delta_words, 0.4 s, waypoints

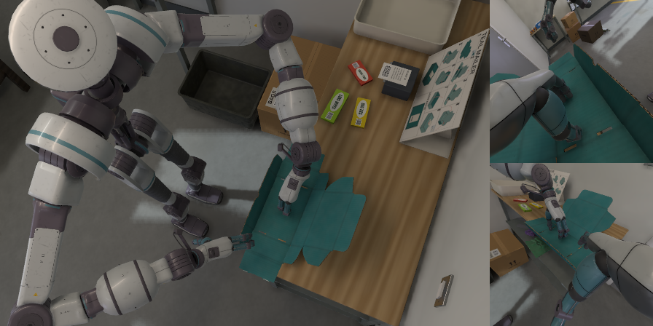R -268 1646 320, -3 92 38, 100 0 8, 119, tips 26 -40 137, 30 160 131, 5 162 131. L -21 1733 497, 1 100 -1, 40 0 92, 75, tips 21 -11 153, 29 -106 154, 6 -105 154. Base. Camera 2535, -11 93 35, 99 11 0

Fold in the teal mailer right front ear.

R right 12 down 8 near 4 tipaway 4 cw 1 tipleft 2t496506502i500494506m500493506 L left 1 down 14 away 3 tipaway 1 close 1t501500500i501501500m500500501 B500500500
